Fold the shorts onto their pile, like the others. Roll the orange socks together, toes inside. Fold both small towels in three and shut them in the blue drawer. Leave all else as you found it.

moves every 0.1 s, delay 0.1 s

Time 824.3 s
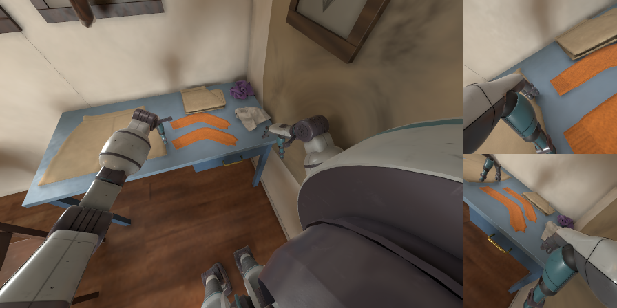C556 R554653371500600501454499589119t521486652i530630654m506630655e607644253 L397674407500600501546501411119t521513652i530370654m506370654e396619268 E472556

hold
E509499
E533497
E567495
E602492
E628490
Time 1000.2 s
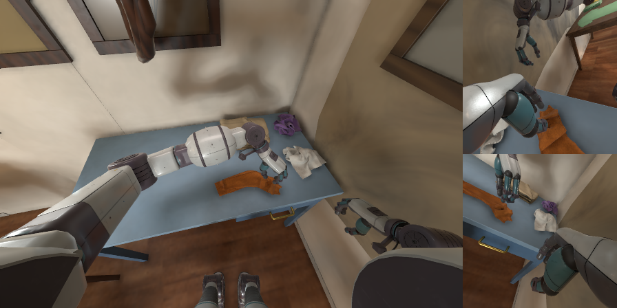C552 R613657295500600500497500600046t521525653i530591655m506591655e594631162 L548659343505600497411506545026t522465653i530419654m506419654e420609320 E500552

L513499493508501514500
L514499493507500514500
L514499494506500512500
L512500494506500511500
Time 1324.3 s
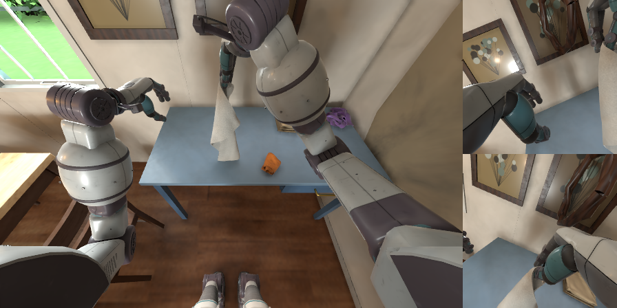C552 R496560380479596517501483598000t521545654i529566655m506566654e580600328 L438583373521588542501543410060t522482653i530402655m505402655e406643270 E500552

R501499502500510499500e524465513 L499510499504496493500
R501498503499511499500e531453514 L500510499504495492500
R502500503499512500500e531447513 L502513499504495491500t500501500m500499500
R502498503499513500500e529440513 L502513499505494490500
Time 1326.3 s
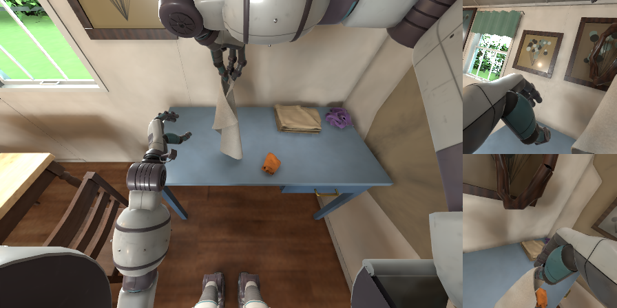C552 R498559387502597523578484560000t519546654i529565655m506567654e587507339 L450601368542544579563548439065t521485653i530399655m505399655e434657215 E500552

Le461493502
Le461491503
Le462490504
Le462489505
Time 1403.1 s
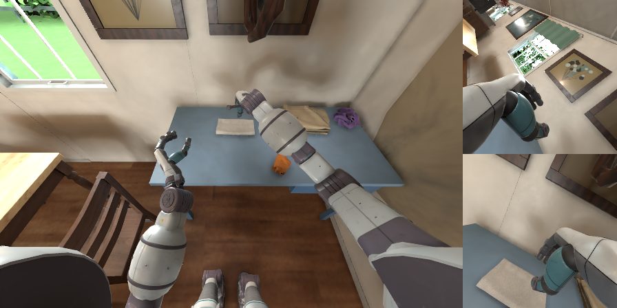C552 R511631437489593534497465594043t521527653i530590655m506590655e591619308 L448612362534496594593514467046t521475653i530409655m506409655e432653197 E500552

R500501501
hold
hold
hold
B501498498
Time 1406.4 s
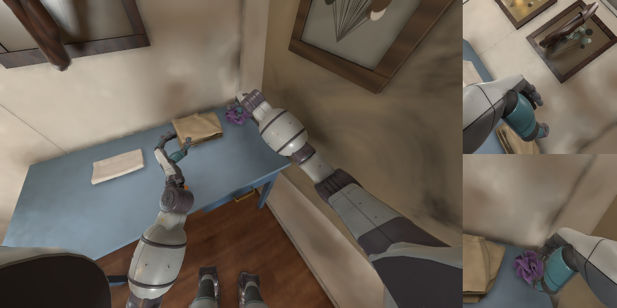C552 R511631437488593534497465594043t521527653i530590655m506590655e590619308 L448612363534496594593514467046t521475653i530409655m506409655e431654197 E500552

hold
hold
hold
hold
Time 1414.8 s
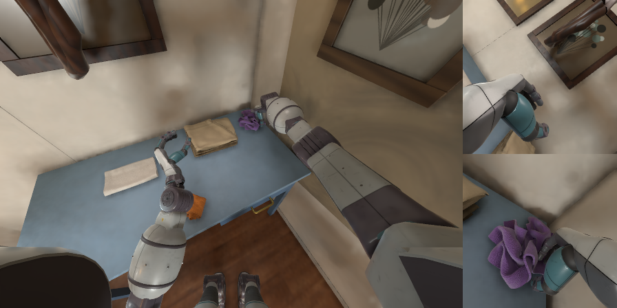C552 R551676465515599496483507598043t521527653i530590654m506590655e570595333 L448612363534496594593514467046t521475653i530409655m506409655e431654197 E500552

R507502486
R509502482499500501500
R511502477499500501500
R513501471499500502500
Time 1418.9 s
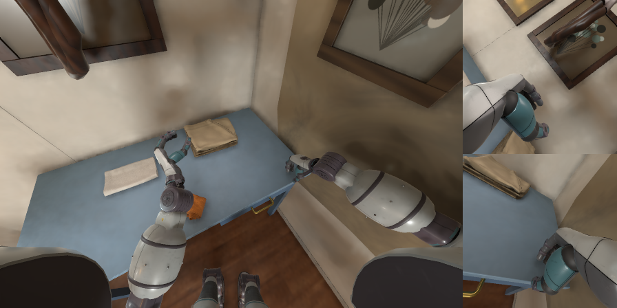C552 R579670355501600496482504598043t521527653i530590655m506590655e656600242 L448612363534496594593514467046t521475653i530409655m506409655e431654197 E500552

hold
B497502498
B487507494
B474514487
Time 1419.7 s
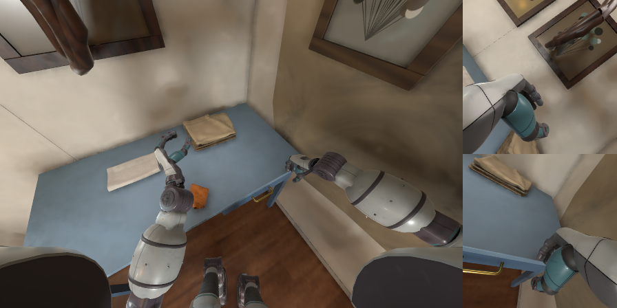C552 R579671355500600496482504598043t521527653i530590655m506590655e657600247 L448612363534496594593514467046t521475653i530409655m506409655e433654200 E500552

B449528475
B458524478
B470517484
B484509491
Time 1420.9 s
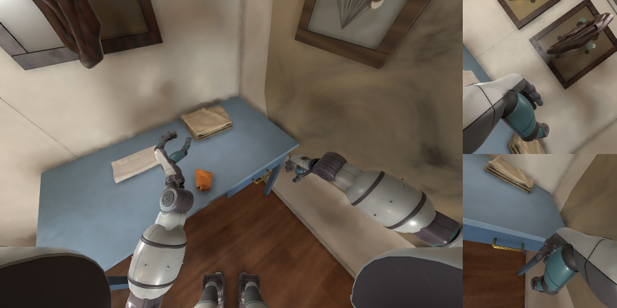C552 R580670355501600496482504598043t521527653i530590655m506590655e656600243 L448612363534496594593514467046t521475653i530409655m506409655e432654198 E500552

hold
hold
R497512500502500500500
R495527501504500501500
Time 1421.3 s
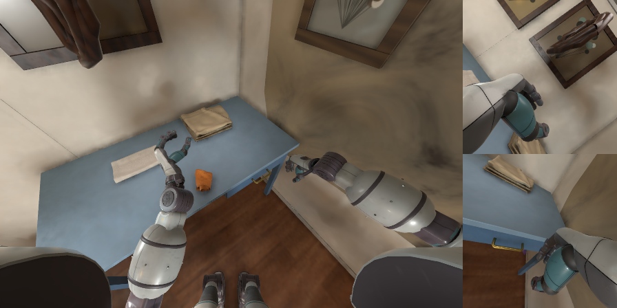C552 R579670355501600496482504598043t521527653i530590655m506590655e656600242 L448612362534496594593514467046t521475653i530409655m506409655e431654197 E500552

R493539500505499501500
R494540501505499501500
R494541500504498500500
R494542499504498500500
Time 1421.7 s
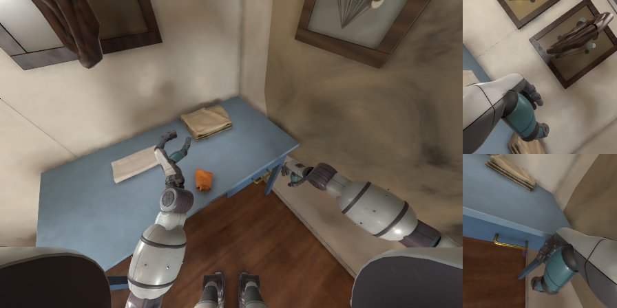C552 R577685356499600502481498598043t521527653i530590655m506590655e651608239 L448612362534496594593514466046t521475653i530409655m506409655e431654197 E500552

R494543500504498501500
R495543500504499501500
R496544500504499501500
R495545499504498501500
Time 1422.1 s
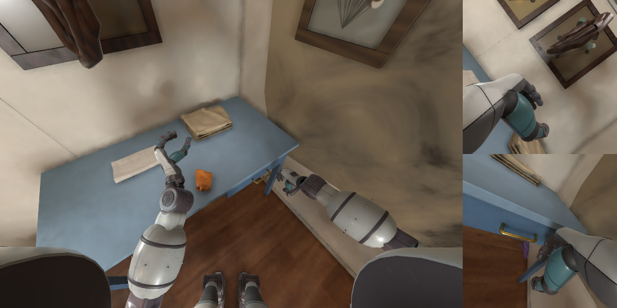C552 R575700356498600506479494598043t521527653i530590655m506590655e645617236 L448612363534496594593514466046t521475653i530409655m506409655e431654197 E500552

R496546500504498501500
R496548500504498500500e479521497
R496549500504498500500
R496549500503498500500
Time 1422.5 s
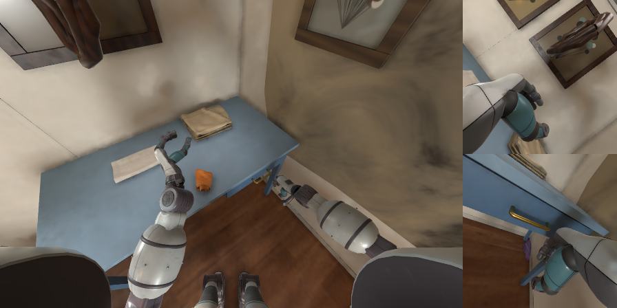C552 R573721357497599512476488596043t521527653i530590655m506590655e637625234 L448612363534496594593514467046t521475653i530409655m506409655e431654197 E500552

R496550499503498501500
R496551499503498501500
R497552500503498501500
R497548501503498500500
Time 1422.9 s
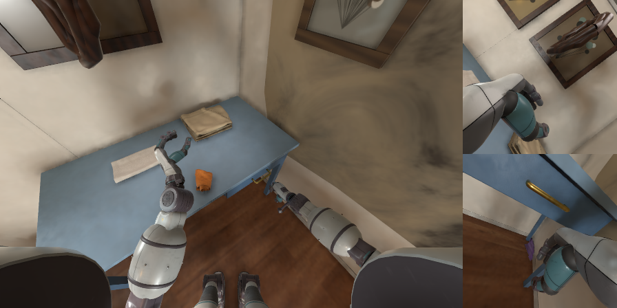C552 R571741357495599515473484595043t521527653i530590655m506590655e627633235 L448612363534496594593514467046t521475653i530409655m506409655e431654197 E500552

R498532500
hold
hold
hold
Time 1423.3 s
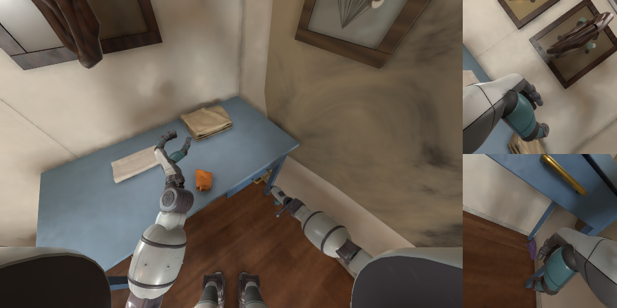C552 R571752357495598517472482594043t521527653i530590655m506590655e619639237 L448612363534496594593514467046t521475653i530409655m506409655e431654197 E500552

hold
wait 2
R500499499
hold
hold
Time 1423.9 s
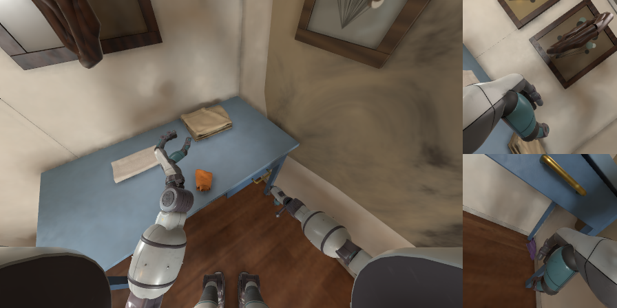C552 R571752357495598517472482594043t521527653i530590655m506590655e619639237 L448612363534496594593514467046t521475653i530409655m506409655e431654197 E500552

hold
R501501499t501499500i500501500 L491499499498501502500
R500502498m500501500 L481499498497502504500
R500503496500501500500 L473501497495503506500e449488498
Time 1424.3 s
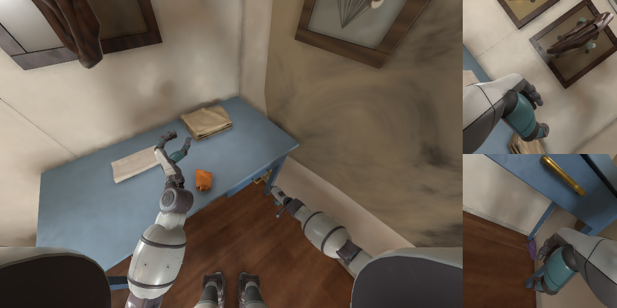C552 R571752357495598517472482594043t521526653i530590655m506590655e619639236 L447612362535497594593514466046t521475653i530409655m506409655e429653197 E500552

R499504495t500499500 L471503496494503506500e443484497
R500504495500501500500 L469503495494503507500e438479497
R500504496500501500500t500499500i500501500 L468504494494503508500
R500505495500502500500 L467505493493504508500
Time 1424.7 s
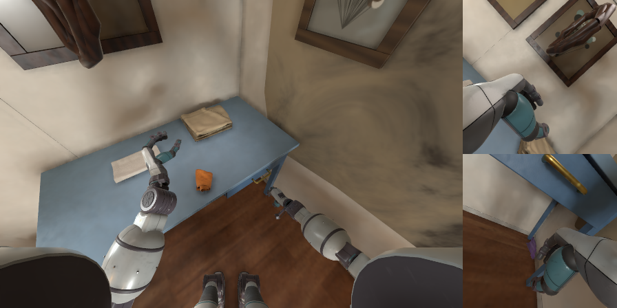C552 R571753355495598517473482595045t522525653i530591655m506591655e618640235 L437613361539507592590519461046t521475653i530409655m506409655e408647196 E500552

R500505494500502500500t500499500i500501500m500501500 L466504492492504509500e436463492
R500505493500502500500t500499500 L464506490491504509500e435456491
R500505494t500498500i500501500m500501500 L463507489491504510500e439452489
R499505493500502500500t500499500 L464508487491504510500e444449487
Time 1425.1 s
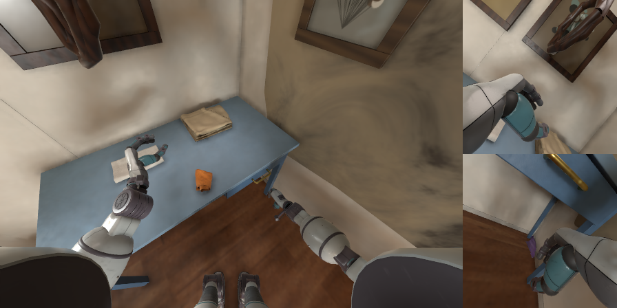C552 R571755353496598517475482595047t521525653i530592655m506592655e616642232 L423616357542521588585525454046t521475653i530409655m506409655e383633193 E500552

R500506492t500499500i500501500m500501500 L465509485491504510500e448445488
R499507492500502500500t500499500 L465510483491505510500e453442486
R500505495501502500500i500501500m500501500 L465509481491505511500e458440485
R499506493500502500500t500499500 L466512479490505511500e465440485
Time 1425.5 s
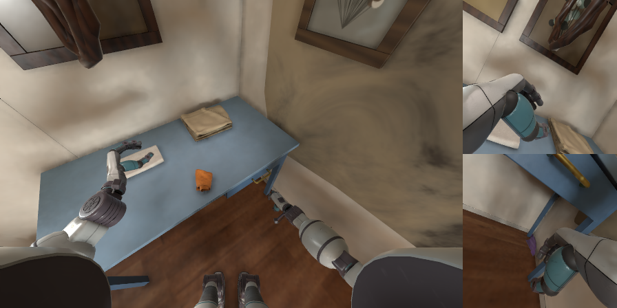C552 R571757350496598517478482596049t521523653i530593655m505593655e613643228 L409620351544537582578530445046t521475653i530409655m506409655e362611187 E500552

R500507491500502500500t500499500i500501500m500501500 L468513478490505511500e469440486
R500505494500502500500t500499500 L469512477490505511500
R500507492500502500500t500499500i500501500m500501500 L471514475490505512500
R501507492500502499500t500499500i500501500m500501500 L472516472490505512500
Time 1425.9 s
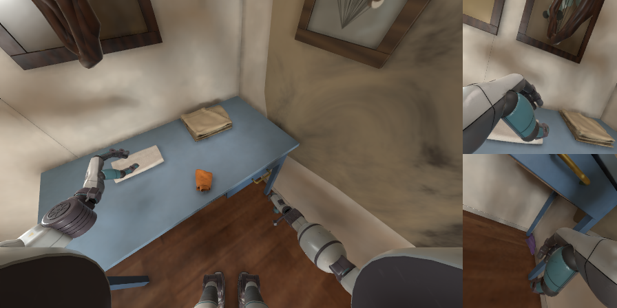C552 R571759348496598518480482596050t521523653i530594655m505594655e610645225 L397625343543552574569533436046t521475653i530409655m506409655e349587181 E500552

R500507492500502500500t500499500 L473516471490505511500
R499506493500502500500t500498500i500501500m500501500 L475517469490505511500e498465480
R500507492500502500500i500501500 L477518468490505511500e504474478
R500506493500502499500i500501500m500501500 L479519467490504511500e508481475
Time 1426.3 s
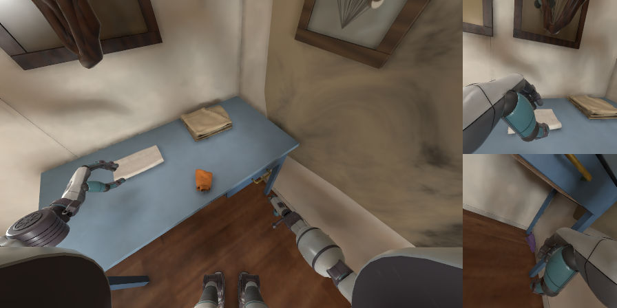C552 R571763344496598517483482597053t521522653i530595655m505595655e606647222 L385633330538570561558534426046t521475653i530409655m506409655e346570174 E500552

R500507492500502500500 L481519466490504511500e514491472
R499505494500502500500t500499500i500501500m500501500 L483519466491505510500e521502468
R500505494 L484519465491505510500e525507467
R499506492500502500500i500501500m500501500 L486520464491505510500e526508468
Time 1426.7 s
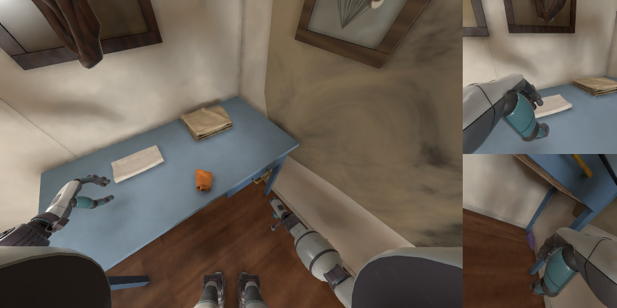C552 R571765341497598517486482597055t521520653i530595655m505596655e602648219 L376641316530582549548531418046t521475653i530409655m506409655e352566162 E500552

R500505494 L488519464491505510500e527509470
R500505494500502500500t500499500i500501500m500501500 L490519464492505509500e527508472
R501506493 L491520464492505509500e526506474
R500505494500502499500i500501500m500501500 L492519465492504508500e526506476
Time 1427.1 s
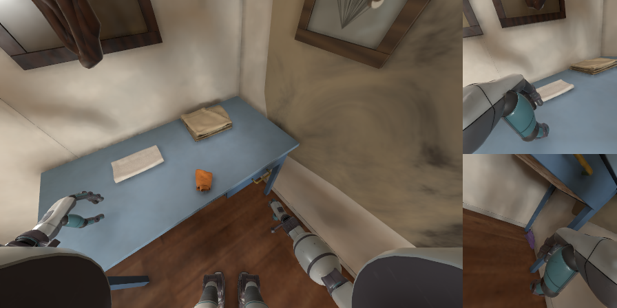C552 R571767339497598517487482598056t521520653i530596655m505596655e599649216 L371648303522590539540528413046t521475653i530409655m506409655e363570150 E500552

R500504496 L493518466492504508500e525506478
R498505494500501500500t501499500i500501500 L494518468493504507500e524505480
R501504496500501500500 L495517469493504507500e523505482
R500504495 L496515472494503506500e522504484
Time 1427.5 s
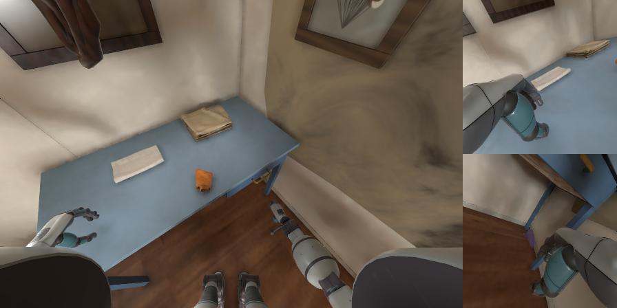C552 R571769336498598517489482598058t521519653i530597655m505597655e596650214 L368657287512595527531522408046t521475653i530409655m506409655e373572140 E500552

R500502497500501500500t500499500 L497513475495503505500e520504486
R499502497 L498509483496502504500e513502491
hold
L500501499
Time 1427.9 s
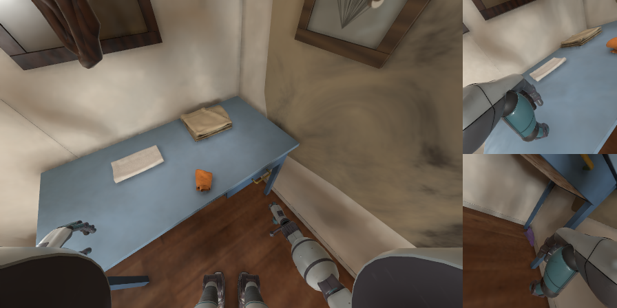C552 R571770335498598517491483598059t522518653i530598655m505597655e594651212 L366662277506598520526518405046t521475653i530409655m506409655e381574135 E500552

hold
hold
hold
hold
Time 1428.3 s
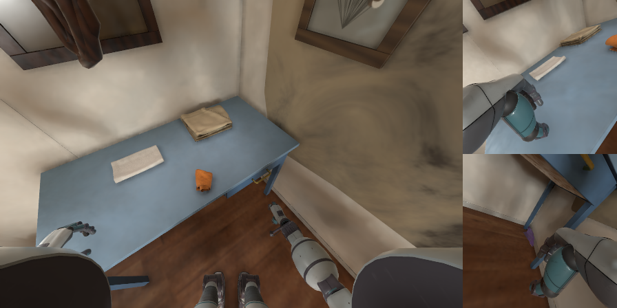C552 R571770335498599517491483598059t521518653i530598655m505597655e594651212 L366662276505598520526518405046t521475653i530409655m506409655e381574134 E500552

L500498500
L500497500
L500497500e502501499
R500500499
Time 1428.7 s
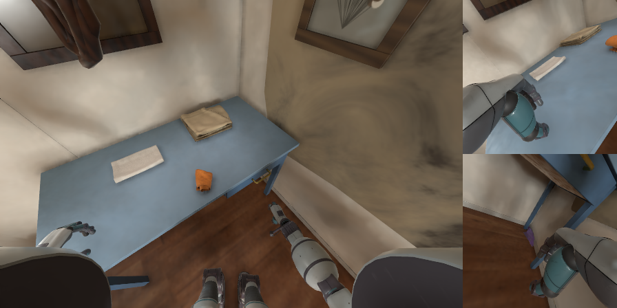C552 R571770335498599517491483598059t521518653i530598655m505597655e594651212 L366662276505598520526518405046t521475653i530409655m506409655e381574134 E500552

hold
R500500499
hold
B500499503
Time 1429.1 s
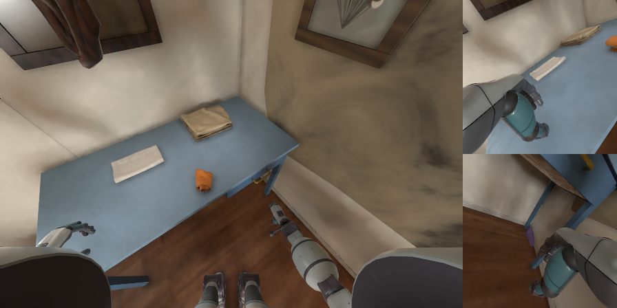C552 R571770334498599517491483598059t521518653i530598655m505597655e594651212 L366661276505598520526518405046t521475653i530409655m506409655e382574134 E500552

B502494513
B504486529
B507478546
B509472560
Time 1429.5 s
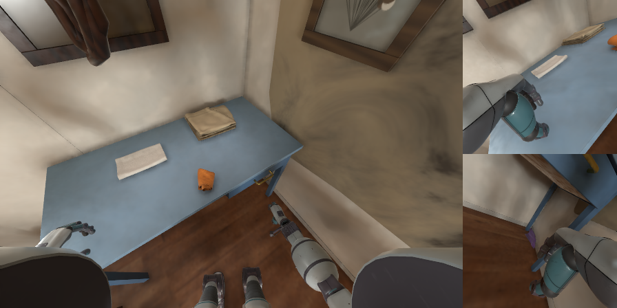C552 R572770335498598517491483598059t521518653i530598655m505597655e595651210 L367662276506598520526517405046t521475653i530409655m506409655e381574136 E500552

B510468570
B511466574
B511466574
B511467570
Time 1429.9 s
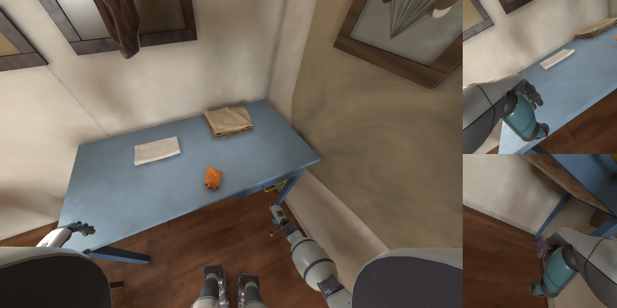C552 R571770335498598517491483598059t521518653i530598655m505597655e592651210 L366661277505598520526518405046t521475653i530409655m506409655e377574137 E500552

B509471562
B507477550
B505485534
B503493517
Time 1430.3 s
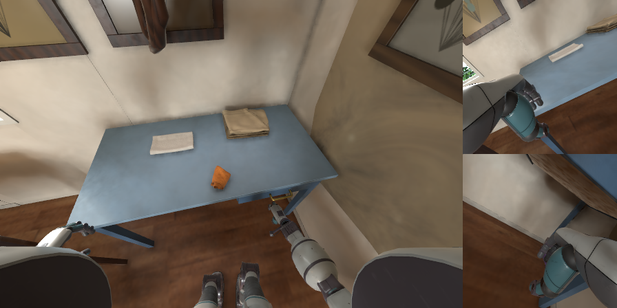C552 R570770335498599517491483598059t521518653i530598655m505597655e593651212 L365661276505598520526518405046t521475653i530409655m506409655e381574134 E500552

hold
hold
hold
hold
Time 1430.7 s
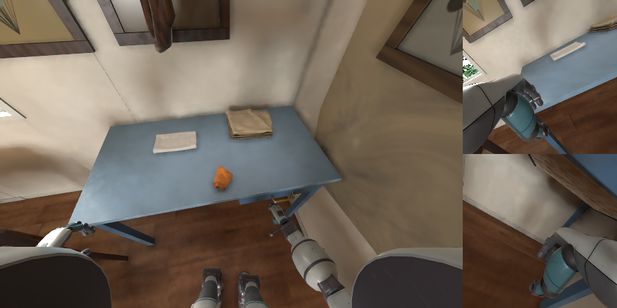C552 R571770334498599517491483598059t521518653i530598655m505597655e595651212 L366662276506598520526518405046t521475653i530409655m506409655e383574134 E500552

hold
hold
hold
hold
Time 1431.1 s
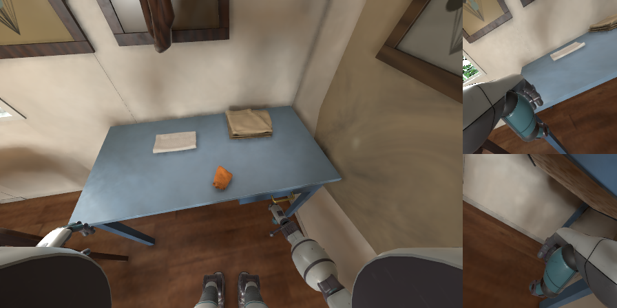C552 R571770334498599517491483598059t521518653i530598655m505597655e594651212 L366661276505598520526518405046t521475653i530409655m506409655e382574134 E500552

R500501499 L500501499
R500506496499500500500e499502499 L500504498499500500500e501499501
R500512492e498506498 L500509497e501497504
R500518491499500500500e497511497 L500515497499500500500e502496506
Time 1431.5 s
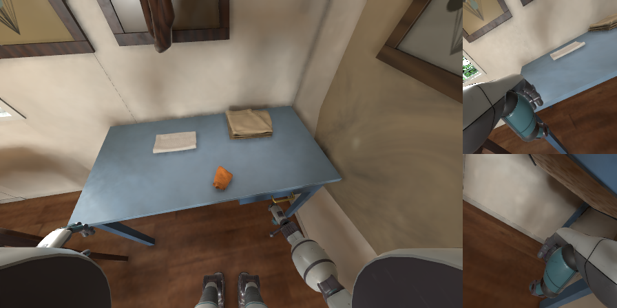C552 R571771333498599516491484598059t521518653i530598655m505597655e594650211 L366662275505598519526517405046t521475653i530409655m506409655e382574133 E500552

R500520494499500500500e496516498 L500519498499500500500e502497508
R500523498e496520500 L500523499e502501510
R500527500e495523502 L500526500e502506510
R500528501e494524503 L500528500e502510510
